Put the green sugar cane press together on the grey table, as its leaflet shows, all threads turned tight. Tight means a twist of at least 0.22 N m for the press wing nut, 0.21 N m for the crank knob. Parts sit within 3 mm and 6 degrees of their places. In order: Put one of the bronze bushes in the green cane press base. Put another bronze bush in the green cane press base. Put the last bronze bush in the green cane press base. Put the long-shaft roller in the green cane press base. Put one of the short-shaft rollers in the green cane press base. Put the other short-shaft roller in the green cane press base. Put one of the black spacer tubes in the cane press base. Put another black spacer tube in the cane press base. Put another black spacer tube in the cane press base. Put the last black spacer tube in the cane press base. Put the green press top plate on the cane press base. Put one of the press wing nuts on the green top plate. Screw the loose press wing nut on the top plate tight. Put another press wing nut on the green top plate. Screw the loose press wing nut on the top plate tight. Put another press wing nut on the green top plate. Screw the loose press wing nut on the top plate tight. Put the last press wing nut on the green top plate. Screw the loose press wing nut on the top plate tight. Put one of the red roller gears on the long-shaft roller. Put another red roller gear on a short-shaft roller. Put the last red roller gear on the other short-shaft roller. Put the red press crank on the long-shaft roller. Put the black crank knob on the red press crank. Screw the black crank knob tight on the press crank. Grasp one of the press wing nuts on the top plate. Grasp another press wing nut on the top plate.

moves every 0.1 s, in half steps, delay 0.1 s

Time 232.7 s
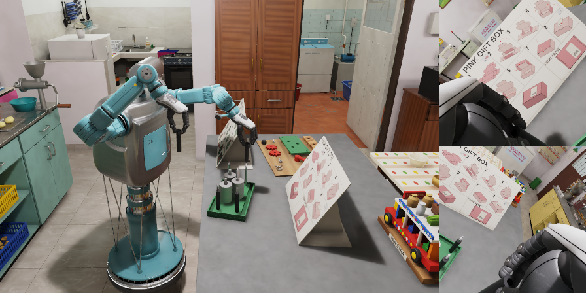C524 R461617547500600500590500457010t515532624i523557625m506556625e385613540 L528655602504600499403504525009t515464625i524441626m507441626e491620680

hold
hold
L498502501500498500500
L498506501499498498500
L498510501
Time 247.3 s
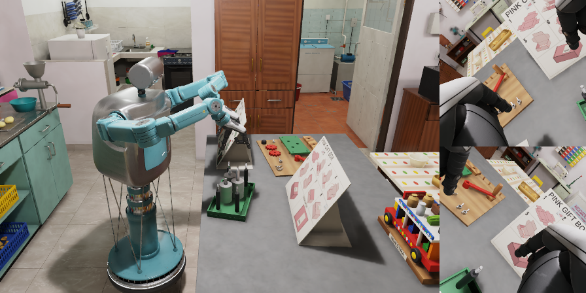C524 R517655595500600502599500513071t515488623i516604624m506543574e430623557 L512654631499600497400499491070t515513623i516399625m506456574e497609703

R499494504 L500500500
R499482504e508504508 L498488501e502510485
R497466505e512508513 L499470502508498498500e503518482
R497452505e512502520 L499456502e503514481
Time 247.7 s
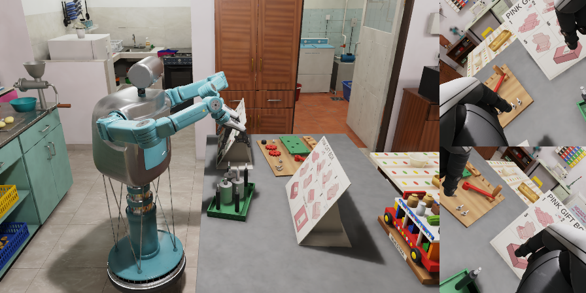C524 R517653595500600502599499513071t515488623i516604624m506544574e430624558 L512652631499600497400499491070t515513623i516399625m506456574e498610703

R499452504496504501500e511490524 L499456502e497504480
R501454504e509482525 L500460500e493494481
R501458502e509480525 L502462499e491492482
R501460502e509478525 L502464499e489490482
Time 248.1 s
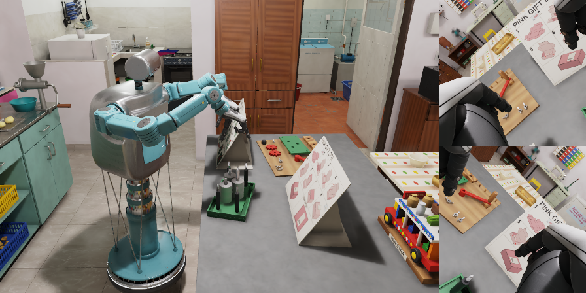C524 R516642595501600502599499513071t515488623i516604624m506544574e432623561 L511642631499600497400499491070t515513623i516399625m506456574e498611701

R502460501e509478526 L502466501e488480485
R501468504e509484526 L502472501e489474489
R503484503e509496525 L504486501e491480490
R502498501e509506516 L504500499
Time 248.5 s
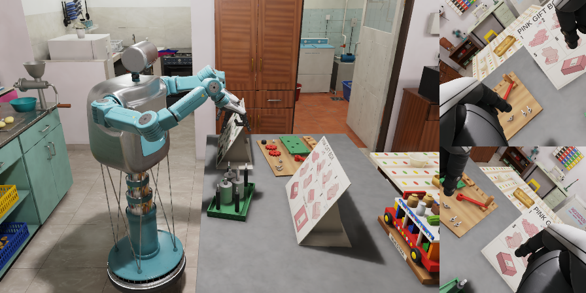C524 R516635595501600502599499513071t515488623i516604624m506544574e433620566 L512634631499600497400499491070t515513623i516399625m506456574e496608700

hold
hold
hold
hold
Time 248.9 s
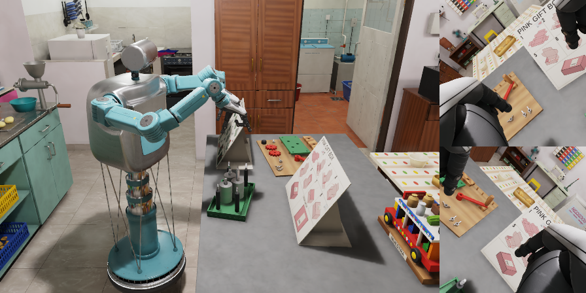C524 R517636594500600502599500513071t515488623i516604624m506544574e433621567 L512635631499600497400499491070t515513623i516399625m506456574e496608700

B499502499
R501498504 B496506496
B492511491
L499500504 B489516487
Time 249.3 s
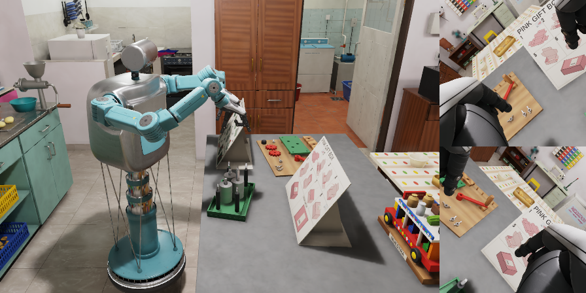C524 R516636595500600502599499512071t515488623i516604624m506544574e433621568 L511635632499600497400499492070t515513623i516399625m506456574e496608701

B486522483
B482527478
B479532474
B476536471
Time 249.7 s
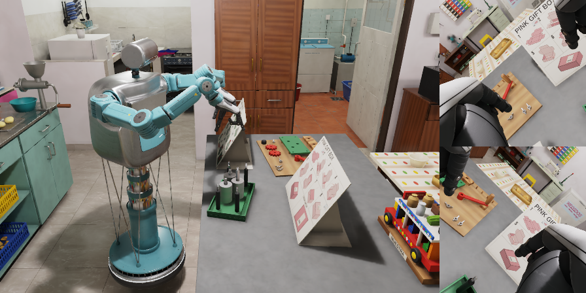C524 R509636600500600502600499506071t515488623i516604624m506544574e425621577 L507635637499600497400499498070t515513623i516399625m506456574e495608706

B473540468
B471544465
B469548463
B468551460
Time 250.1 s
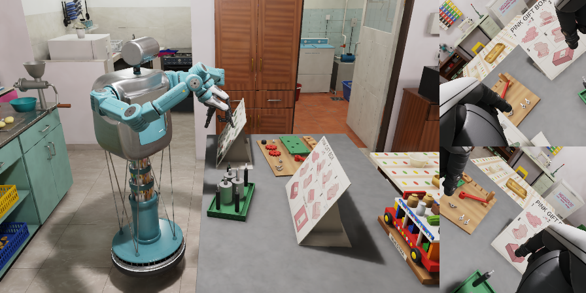C524 R498635610501600502600499496071t515488623i516604624m506544574e413621595 L499635647499600497400499508070t515513623i516399625m506456574e495608716

B466554458
R501498504497504503500 B465556456
B464558455
B463559454
